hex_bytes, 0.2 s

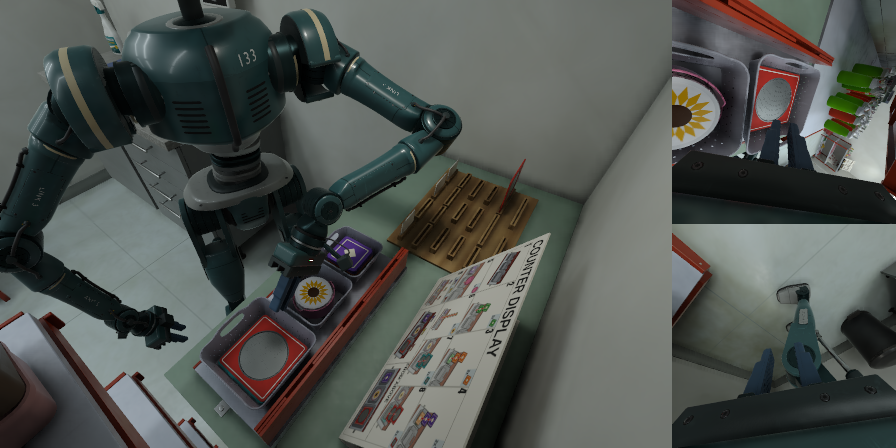R -508 943 473, 33 91 24, -43 -8 90, 30. L -128 559 338, -43 71 -56, -43 -71 -56, 12. Base. Camera 1509, -2 71 70, 100 3 0

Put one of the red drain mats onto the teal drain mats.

800800800800800800BAF8068CD6E1800800800E50800800800
